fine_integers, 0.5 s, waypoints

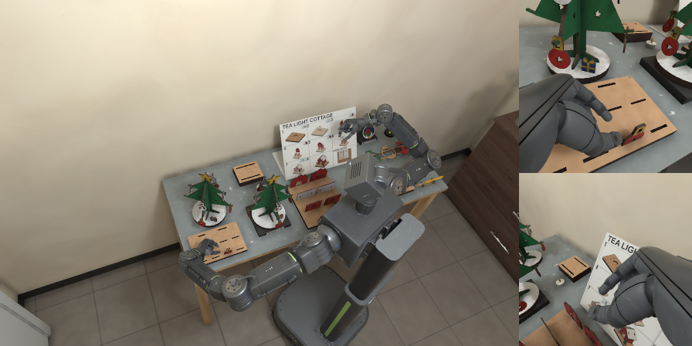R 370 -312 1141, -6 64 -77, 100 9 0, 8, tips 12 25 105, 13 54 106, 5 37 62, -8 34 55, -18 33 50. L 421 382 873, -39 -60 -69, -89 45 11, 8, tips 12 -25 104, 13 -54 105, 6 -37 62, -8 -34 55, -18 -33 50. Base. Camera -186 810 2436, 41 -43 -80, -68 -73 5
37019,-31205,114109,-17280,-18841,-6275,808,1245,2464,10498,1261,5408,10588,550,3655,6243,-832,3387,5521,-1803,3269,4984,42083,38248,87303,12901,-19940,4119,763,1242,-2535,10449,1299,-5417,10499,569,-3699,6182,-787,-3358,5498,-1828,-3293,4973,0,0,0

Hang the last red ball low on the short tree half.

37025,-31211,114106,-17286,-18849,-6272,805,1243,2472,10498,1266,5470,10585,553,3666,6193,-834,3387,5527,-1781,3270,4992,40414,35929,83403,12902,-19937,4120,765,1246,-2552,10451,1294,-5412,10496,566,-3703,6195,-786,-3360,5505,-1819,-3344,4913,-2,21,0
